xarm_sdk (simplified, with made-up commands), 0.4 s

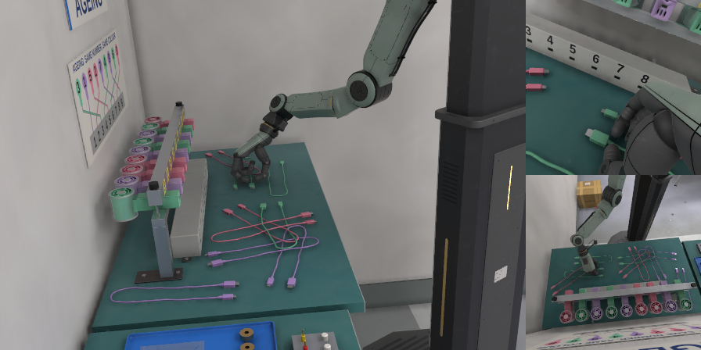R 542 266 6, -27 14 -95, 48 88 -1, 5, tips 22 38 129, 24 72 131, 8 52 89, -13 48 80. Base. Camera -916 1089 713, 80 -47 -38, -53 -84 -7
arm.set_servo_cartesian([542.1, 266.1, 5.5, -179.7, -18.1, 151.1])
arm.set_gripper_position(36)
arm.move_thumb(22.4, 38.2, 128.5)
arm.move_index(24.0, 72.1, 130.6)
arm.move_middle(8.0, 52.3, 89.4)
arm.move_ring(-13.2, 47.9, 80.0)
base.move(0.0, 0.0, 0.0)

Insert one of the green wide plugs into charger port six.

arm.set_servo_cartesian([542.7, 266.3, -4.0, -180.1, -17.9, 151.2])
arm.set_gripper_position(25)
arm.move_thumb(22.4, 39.7, 129.1)
arm.move_index(24.1, 71.6, 131.0)
arm.move_middle(8.0, 52.3, 89.6)
arm.move_ring(-13.2, 47.8, 80.0)
